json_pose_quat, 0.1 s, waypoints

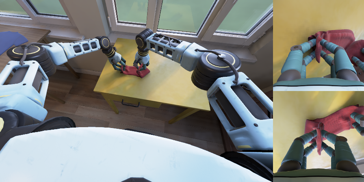R 567 67 772, 13 6 -99, 34 94 10, 1, tips 19 -6 132, 19 11 131, -19 9 131, -19 -8 132. L 575 206 726, 8 -39 -92, 18 -90 40, 2, tips 19 8 131, 19 -10 132, -19 -9 131, -19 9 132. Base. Camera 118 14 1262, 47 9 -88, 19 -98 0
{"right": {"position": [0.567, 0.067, 0.772], "rotation": [0.056, 0.174, 0.982, 0.041], "gripper": 0.001, "thumb": [0.019, -0.006, 0.132], "index": [0.019, 0.011, 0.131], "middle": [-0.019, 0.009, 0.131], "ring": [-0.019, -0.008, 0.132]}, "left": {"position": [0.575, 0.206, 0.726], "rotation": [0.204, 0.974, 0.098, 0.021], "gripper": 0.002, "thumb": [0.019, 0.008, 0.131], "index": [0.019, -0.010, 0.132], "middle": [-0.019, -0.009, 0.131], "ring": [-0.019, 0.009, 0.132]}, "base": [0.000, 0.000, 0.000]}

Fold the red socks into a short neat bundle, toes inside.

{"right": {"position": [0.574, 0.104, 0.741], "rotation": [0.112, 0.100, 0.985, 0.090], "gripper": 0.000, "thumb": [0.019, 0.021, 0.114], "index": [0.019, -0.025, 0.106], "middle": [-0.019, -0.026, 0.106], "ring": [-0.019, 0.028, 0.104]}, "left": {"position": [0.575, 0.206, 0.725], "rotation": [0.205, 0.974, 0.098, 0.020], "gripper": 0.000, "thumb": [0.019, -0.018, 0.115], "index": [0.019, 0.028, 0.104], "middle": [-0.019, 0.027, 0.105], "ring": [-0.019, -0.027, 0.105]}}
